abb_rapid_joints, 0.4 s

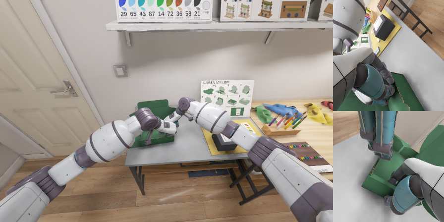R joints 61 31 -57 80 80 -72 -59, 695 -84 827, 2 -9 -100, -5 99 -10, 4, tips 21 48 150, 31 70 151, 6 73 151. L joints 53 31 -57 113 45 -66 -30, 608 -39 912, 40 9 -91, -8 99 6, 3, tips 21 -46 153, 30 -69 155, 6 -70 155. Torso joints 539. Base. Camera 146 -6 1524, 74 -6 -67, -8 -100 0
T_ROB_R: MoveAbsJ [60.6,30.7,-57.1,80.1,79.5,-71.8,-58.7], vmax, fine, tool0;
T_ROB_R: g_MoveTo 3.5;
T_ROB_R: Set_thumb [21.3,47.5,150.2];
T_ROB_R: Set_index [30.5,70.4,151.0];
T_ROB_R: Set_middle [5.7,72.5,150.9];
T_ROB_L: MoveAbsJ [52.9,30.9,-57.3,112.5,44.9,-65.7,-30.0], vmax, fine, tool0;
T_ROB_L: g_MoveTo 3.1;
T_ROB_L: Set_thumb [21.4,-45.8,153.5];
T_ROB_L: Set_index [30.0,-69.2,154.9];
T_ROB_L: Set_middle [5.9,-69.5,154.9];
Set_torso [539.4];
Set_base [0.0,0.0,0.0];

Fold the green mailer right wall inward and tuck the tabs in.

T_ROB_R: MoveAbsJ [60.4,30.4,-57.3,79.1,79.3,-71.6,-59.4], vmax, fine, tool0;
T_ROB_R: g_MoveTo 0.0;
T_ROB_R: Set_thumb [25.8,73.6,139.2];
T_ROB_R: Set_index [29.4,57.5,145.5];
T_ROB_R: Set_middle [5.9,67.6,149.3];
T_ROB_L: MoveAbsJ [54.2,26.4,-58.4,107.0,43.7,-64.8,-30.9], vmax, fine, tool0;
T_ROB_L: g_MoveTo 0.2;
T_ROB_L: Set_thumb [22.4,-56.7,151.6];
T_ROB_L: Set_index [30.0,-59.8,153.1];
T_ROB_L: Set_middle [5.9,-63.1,153.9];
Set_torso [538.4];
